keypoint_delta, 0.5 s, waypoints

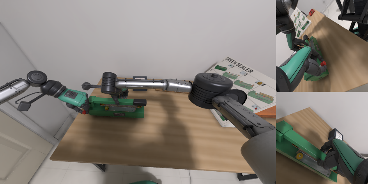R -102 389 368, 4 100 -1, 3 1 100, 25, tips 15 26 124, 21 66 125, 4 66 125, -13 66 121, -28 64 109. L -265 393 289, 0 99 11, -100 0 5, 5, tips 16 -32 124, 16 -59 126, 7 -45 62, -10 -43 56, -22 -42 51. Base. Head -10 33. Camera 490, 2 66 75, 100 -2 0

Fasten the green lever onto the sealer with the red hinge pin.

R500500500499501496500501505t500499500i500501500m500503500r500503500l500503500 L500500500505500499495500500t501489497i502510496m500500500r500500500l501501501 B500500500
